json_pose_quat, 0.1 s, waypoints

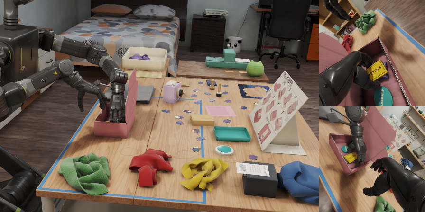R 454 -190 909, 6 3 -100, 86 50 7, 69, tips 15 4 124, 21 89 126, 4 89 125, -13 89 121, -28 91 109. L 519 -41 775, 0 0 -100, -14 99 0, 66, tips 15 -6 125, 21 -87 126, 4 -88 125, -13 -88 122, -28 -89 109. Base. Camera 883 -1673 1523, -9 93 -37, 99 11 4
{"right": {"position": [0.454, -0.190, 0.909], "rotation": [0.018, 0.498, 0.866, 0.031], "gripper": 0.069, "thumb": [0.015, 0.004, 0.124], "index": [0.021, 0.089, 0.126], "middle": [0.004, 0.089, 0.125], "ring": [-0.013, 0.089, 0.121], "little": [-0.028, 0.091, 0.109]}, "left": {"position": [0.519, -0.041, 0.775], "rotation": [0.002, -0.070, 0.998, 0.002], "gripper": 0.066, "thumb": [0.015, -0.006, 0.125], "index": [0.021, -0.087, 0.126], "middle": [0.004, -0.088, 0.125], "ring": [-0.013, -0.088, 0.122], "little": [-0.028, -0.089, 0.109]}, "base": [0.000, 0.000, 0.000]}

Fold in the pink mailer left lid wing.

{"right": {"position": [0.455, -0.191, 0.908], "rotation": [0.015, 0.496, 0.868, 0.031], "gripper": 0.070}, "left": {"position": [0.519, -0.041, 0.815], "rotation": [0.002, -0.073, 0.997, 0.001]}, "base": [0.000, -0.001, 0.000]}
